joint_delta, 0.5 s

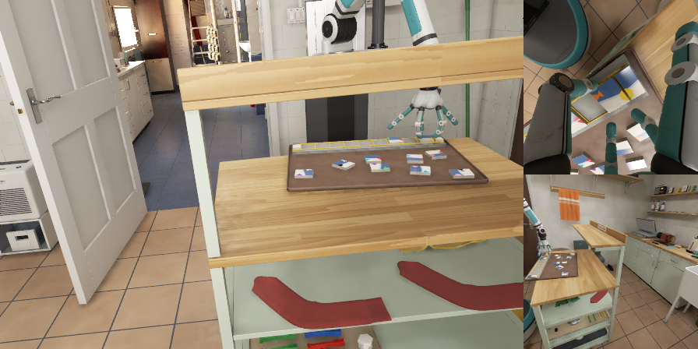R joints -32 39 115 1 26 33, 455 249 53, 0 0 -100, 100 -3 0, 72, tips 0 -44 146, 113 -36 129, 25 36 146, -25 36 146, -112 -36 130. Torso joints 733. Base. Camera 1837 -216 496, -92 -8 -38, -5 99 -9

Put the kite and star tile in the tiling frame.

R599494500500507405507t500498500i501499499m502502500r498502500l501500501 B500500500
